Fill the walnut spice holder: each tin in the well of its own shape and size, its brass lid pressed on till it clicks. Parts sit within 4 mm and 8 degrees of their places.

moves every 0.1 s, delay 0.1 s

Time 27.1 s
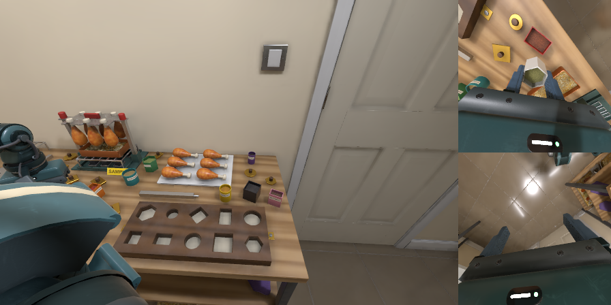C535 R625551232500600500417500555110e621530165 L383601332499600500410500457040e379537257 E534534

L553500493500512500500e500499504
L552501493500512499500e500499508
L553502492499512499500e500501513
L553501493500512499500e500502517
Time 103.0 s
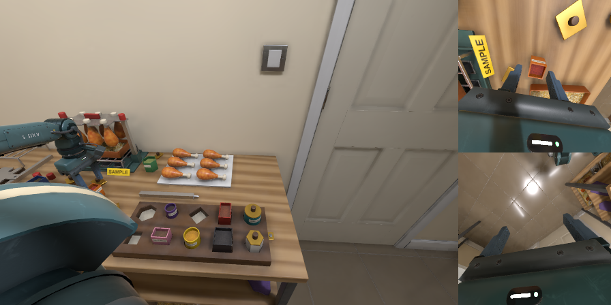C535 R626552232500600500417500555110e621531165 L378616365500600500477500403051e386538294 E534534

L498504498
L497508496500499500500
L497513496
L499516498
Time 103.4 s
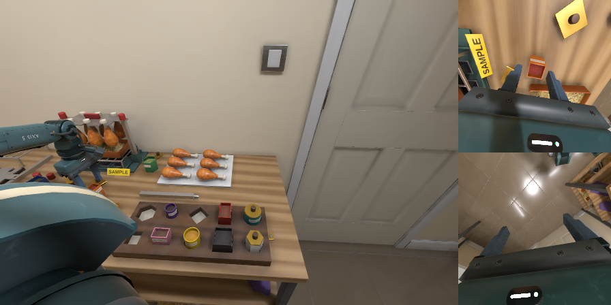C535 R626552232500600500417500555110e621531165 L378618364500600500477500403051e386538294 E534534

L500515500
L500511500
L500506500
hold
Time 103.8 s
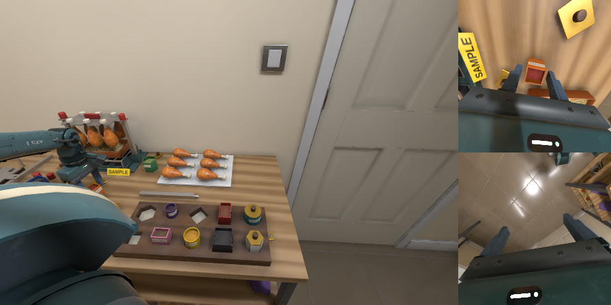C535 R626552232500600500417500555110e621531165 L377624364500600500477500403051e387539295 E534534

hold
L500500500500500501460
L500500500500500500460
L500500500500500500460
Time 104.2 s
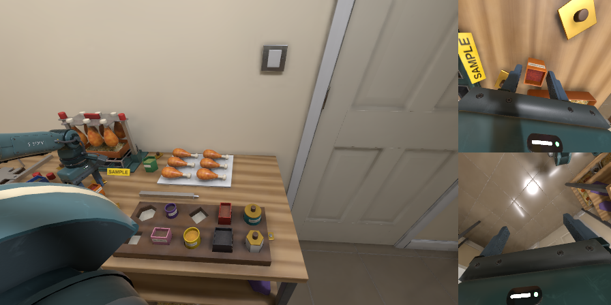C535 R626552232500600500417500555110e621531165 L377624364500600500477500403045e387539296 E534534

L500500500500500500460
hold
hold
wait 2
L500490500
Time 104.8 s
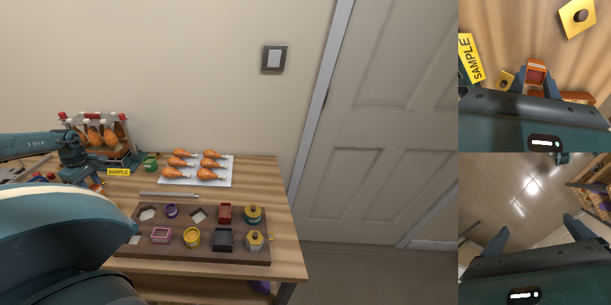C535 R626552232500600500417500555110e621531165 L377624364500600500477500403033e387539296 E534534

L501478500
L504464497
L510458492500499500500e492493480
L520463484500498500500e491491474
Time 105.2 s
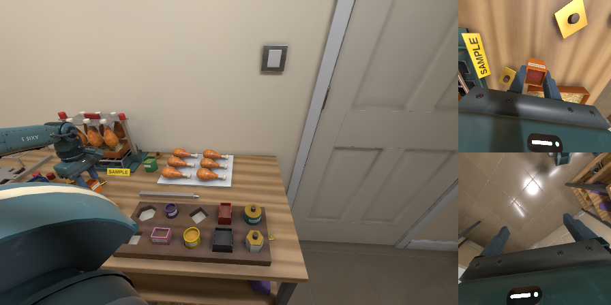C535 R626552232500600500417500555110e621531165 L378613363500600500478500403033e385536290 E534534

L529474476500498500500e492489474
L537486470499497500500e493489472
L541495467499496499500e495490476
L544500466499496499500e496491477
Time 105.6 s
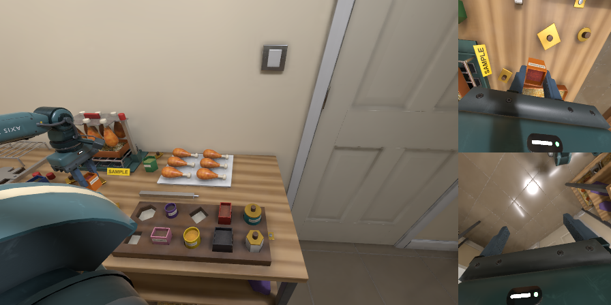C535 R626551232500600500417500555110e621531165 L391604353499600500481500402033e382531279 E534534

L543501465500496500500e497492479
L542501465500496500500e498494482
L542500465499496499500e499494486
L543501466499497499500e500496491
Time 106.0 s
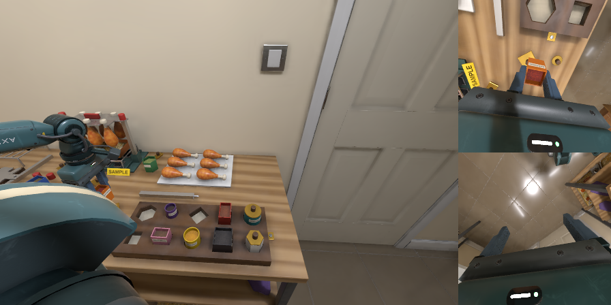C535 R626552232500600500417500555110e621531165 L409604338499600501487501401033e381529271 E534534

L543501466500497500500e500497493
L541504467500496500500
L536508471
L525513480499498499500
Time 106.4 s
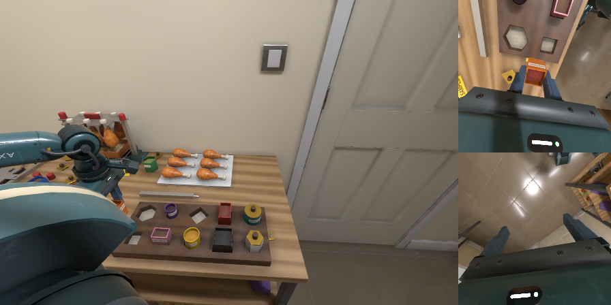C535 R626552232500600500417500555110e621531165 L425605326499600501492501400033e381528269 E534534

L514515489
L506510496
L502504499
hold
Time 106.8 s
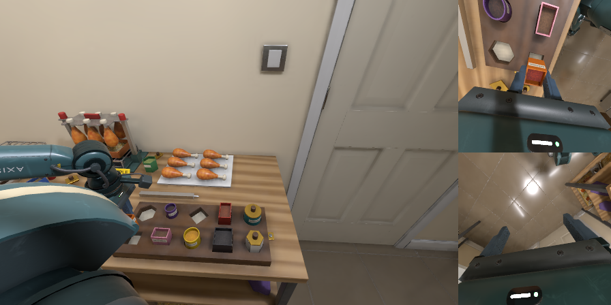C535 R626552232500600500417500555110e621531165 L432610320500600500493500400033e381528272 E534534

hold
L499510500
L498520499501500499500
L498525499
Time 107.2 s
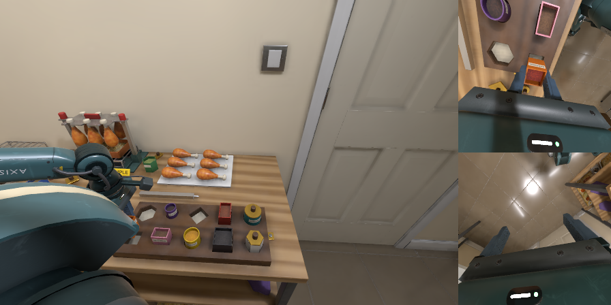C535 R626552232500600500417500555110e621531165 L432614320501600500493500400033e381528273 E534534

L499524500
L500519500e500507508
L500513500e501506507
L500507500
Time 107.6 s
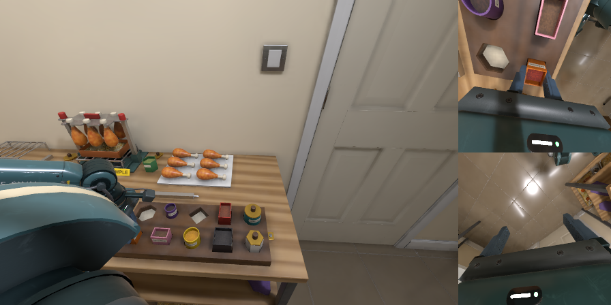C535 R626552232500600500417500555110e621531165 L432622320501600501493501400033e382529277 E534534

hold
hold
hold
L500502500500500500512
hold
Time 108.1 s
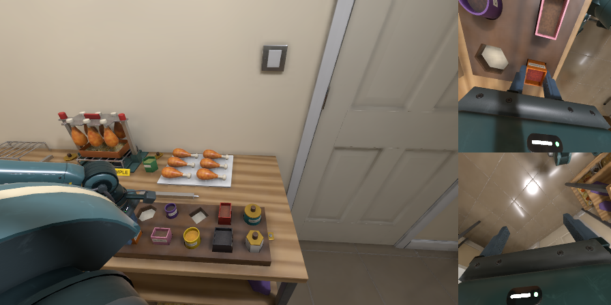C535 R626552232500600500417500555110e621531165 L432622320501600501493501400034e382530277 E534534

hold
hold
hold
hold
L499498500
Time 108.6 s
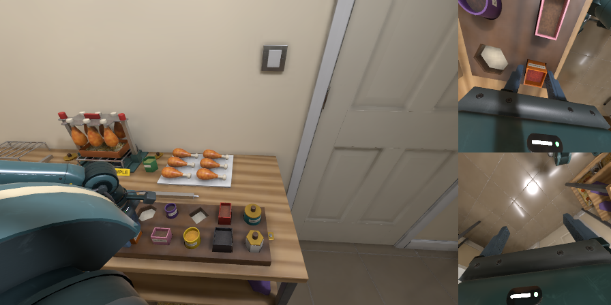C535 R626552232500600500417500555110e621531165 L432623320501600501493501400045e382530277 E534534

L499491500
L497483501
L490478502500502499500
L481477503500505499500
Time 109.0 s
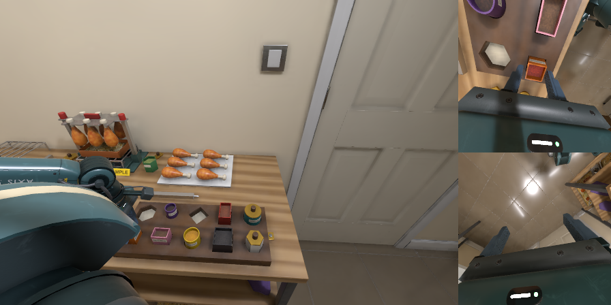C535 R626552232500600500417500555110e621531165 L430617320501600501492501400045e381527273 E534534

L469483505499508500500e498493474
L459491506499511501500e499495476
L455500507500512501500
L456505507500511500486
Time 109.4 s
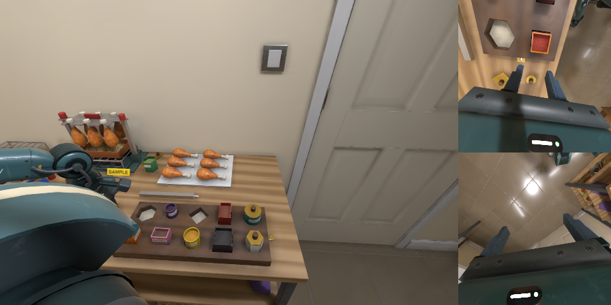C535 R626552232500600500417500555110e621531165 L415612323501600500478500402045e381525263 E534534

L464514505500509500500
L474522504500506501500
L487523502500504501500
L495519501
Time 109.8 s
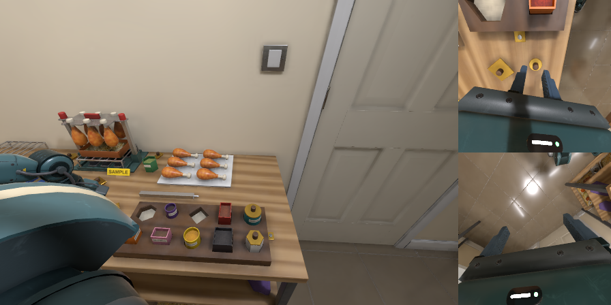C535 R626552232500600500417500555110e621531165 L403619324501600500469500405031e381525263 E534534

L499511500
L500504500
hold
hold
L500506499e499504500
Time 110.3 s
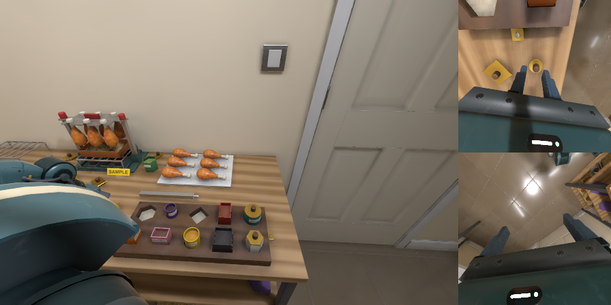C535 R626552232500600500417500555110e621531165 L403622324500600500468500405031e381526265 E534534

L500513497e499506503
L500515498
L500512499
L500507500
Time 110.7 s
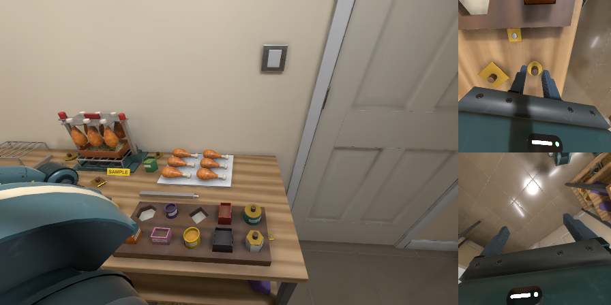C535 R626552232500600500417500555110e621531165 L403627324500600500469500405031e381528267 E534534

hold
hold
L500500500500500500469
hold
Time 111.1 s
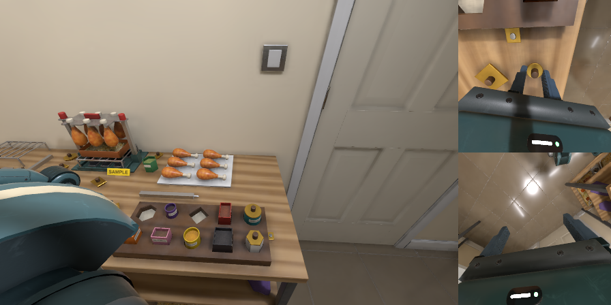C535 R626552232500600500417500555110e621531165 L403628323500600500468500405031e381528268 E534534

hold
hold
hold
hold
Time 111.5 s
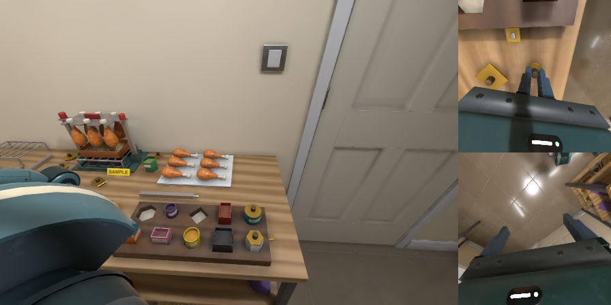C535 R626552232500600500417500555110e621531165 L403628323500600500468500405014e381528268 E534534

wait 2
L500491500
L501480500
L503467500500501500500
L507460502500503500500e501493483
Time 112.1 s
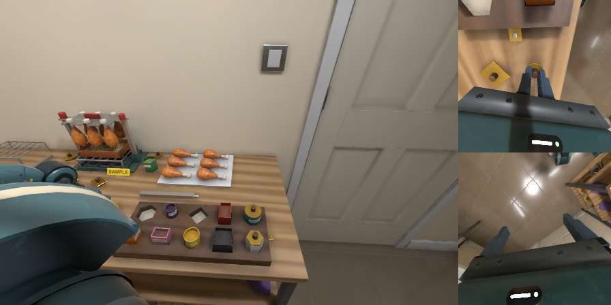C535 R626552232500600500417500555110e621531165 L403621324500600500468500405014e381525264 E534534

L514462505500507500500
L523470508500510500500
L532482510499514500500
L538492512499516500500
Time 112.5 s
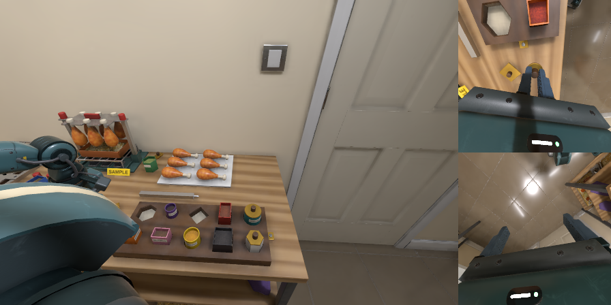C535 R626552232500600500417500555110e621531165 L412608327500600500455500411014e381524264 E534534

L540497513500517500500
L542498513500518500500
L541498513500518500500e504516536
L541498513500518499500
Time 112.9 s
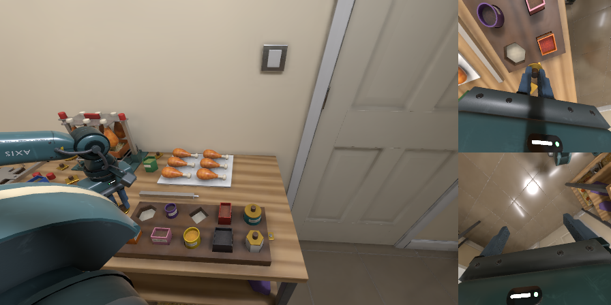C535 R626552232500600500417500555110e621531165 L427607331499600500436499423014e382527275 E534534

L541498514501517499500
L541498513500518500500
L539498512500517500500
L536498512500516499500
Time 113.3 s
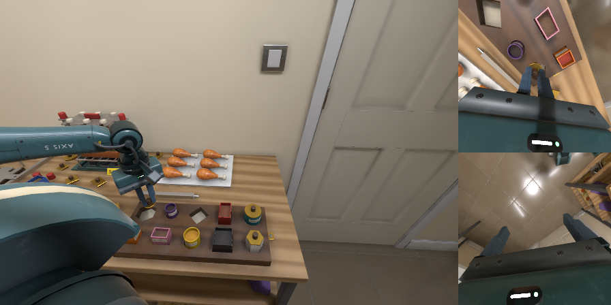C535 R626552232500600500417500555110e621531165 L446606337500600500417500444014e387536294 E534534

L528498509500512499500
L519498506500508500500
L510499503
hold
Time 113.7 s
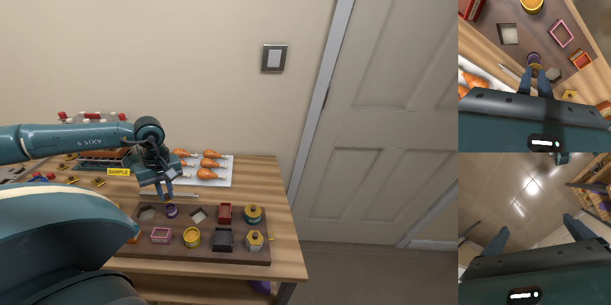C535 R626552232500600500417500555110e621531165 L455605340500600500411500455014e391540303 E534534

L500500500
hold
L500502500
L499509500
L498518500
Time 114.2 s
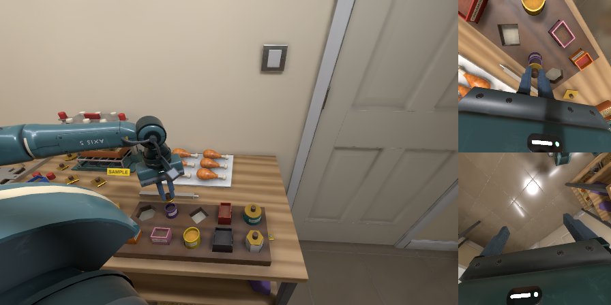C535 R626552232500600500417500555110e621531165 L455606340500600500411500455014e391540303 E534534

L498521500
L499519500501501499500
L499517500
L499516500500500500500
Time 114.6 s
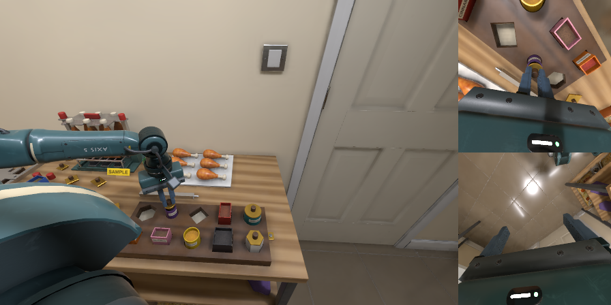C535 R626552232500600500417500555110e621531165 L455614340501600500410501456014e391541303 E534534

L500515500
L500519500
L499519500
hold
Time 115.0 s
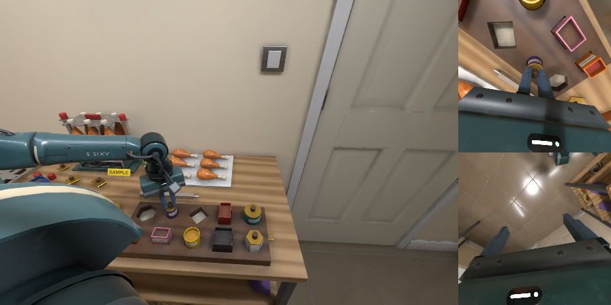C535 R625552232500600500417500555110e621531166 L454616341500600501411501455014e391541305 E534534

hold
hold
L499511500
L499504500
L499500500
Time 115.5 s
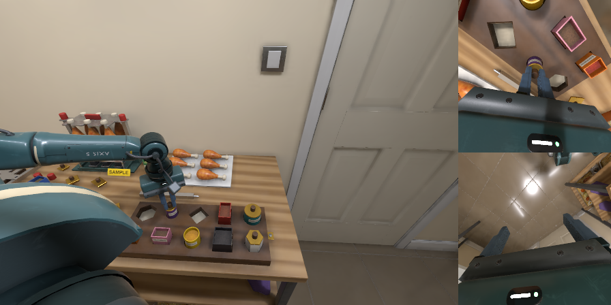C535 R625552232500600500417500555110e621531165 L454615341501600501410501455014e391541304 E534534

L500496499
L500495499
hold
hold
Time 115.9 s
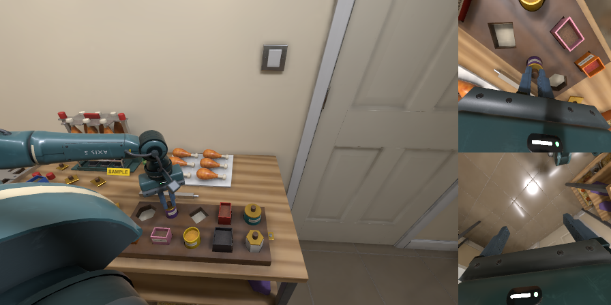C535 R625551232500600500417500555110e621531165 L454614340501600500410501455014e391541303 E534534

hold
L500504500
L500507500500500500515
hold
L499501500
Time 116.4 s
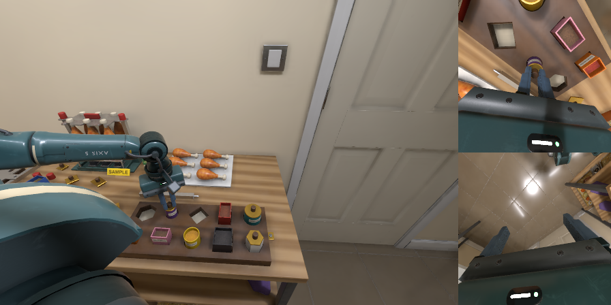C535 R626552232500600500417500555110e621531165 L455615340501600500410501455019e391541304 E534534

hold
L500499500
L499492500
L497483501
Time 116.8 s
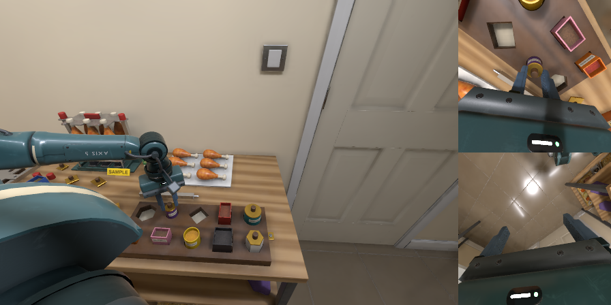C535 R626552232500600500417500555110e621531165 L454615340501600500410501455029e391541304 E534534

L490476505500499500500
L481475509500498500500
L469481514500498500500e489494481
L460490516500497500500e490492479
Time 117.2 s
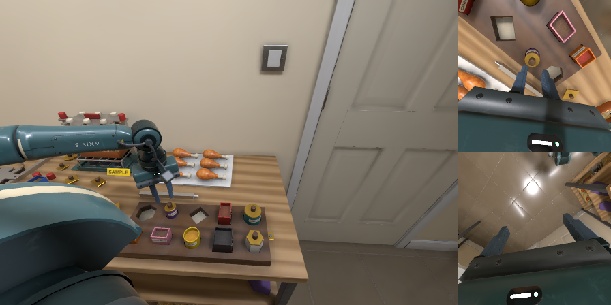C535 R626552232500600500417500555110e621531165 L450607342501600500411501454029e389538300 E534534

L456496518500496500500e492493482
L454500519500496500500
L455500520500497500500
L454501519500497500500
